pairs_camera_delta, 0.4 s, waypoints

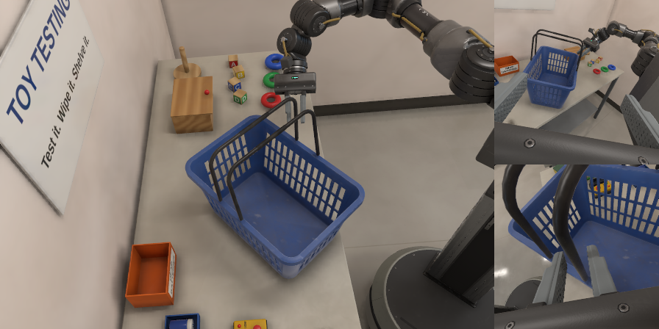R 132 -124 1077, 1 100 -6, -99 2 14, 25. L 553 111 502, -66 -39 65, 72 -58 38, 110. Camera 1982, -6 -61 -79

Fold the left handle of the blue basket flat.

R: position x=-2 y=-6 z=-1 rotation rx=+0.0 ry=+0.1 rz=+0.0 grip=+4 | L: position x=+0 y=+0 z=+0
